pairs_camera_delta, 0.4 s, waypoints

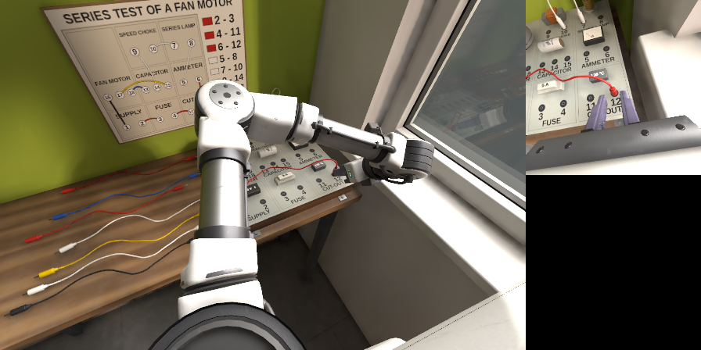R 224 -13 669, -28 8 96, 90 -32 29, 24. Base. Camera 567, 0 -68 -74

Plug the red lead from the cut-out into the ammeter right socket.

position x=-37 y=-24 z=-51 rotation rx=-13.2 ry=+11.6 rz=+7.9 | base forward=+0 left=+0 turn_left=+0.0
